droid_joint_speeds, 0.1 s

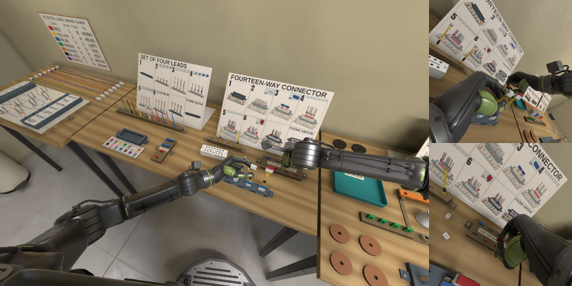R joints 78 49 -103 112 33 -72 96, 500 -216 884, 3 0 -100, 96 -29 3, 0, tips 17 36 105, 19 54 107, 6 45 65, -10 42 58, -22 41 53. L joints 29 28 -65 89 -8 12 135, 436 -86 907, -17 -98 -4, -98 17 1, 12, tips 15 -34 125, 24 -60 126, 7 -60 125, -10 -40 66, -21 -39 59. Torso joints 461. Base. Head 6 49. Camera 101 7 1427, 65 7 -75, 10 -99 0

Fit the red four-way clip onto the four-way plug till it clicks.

[0.23, -0.37, 0.10, 0.30, 0.18, -0.62, 0.30, 1.00, 0.000, 0.000, 0.000, 0.000, 0.000, 0.000, 0.000, 0.000, 0.000, 0.000, 0.000, 0.000, 0.000, 0.000, 0.000, 0.02, 0.02, -0.01, 0.05, 0.01, -0.04, 0.02, 0.88, 0.000, 0.000, 0.000, 0.000, 0.000, 0.000, 0.000, 0.000, 0.000, 0.000, 0.000, 0.000, 0.000, 0.000, 0.000, -0.014, 0.000, 0.000, 0.00, 0.00, 0.00]
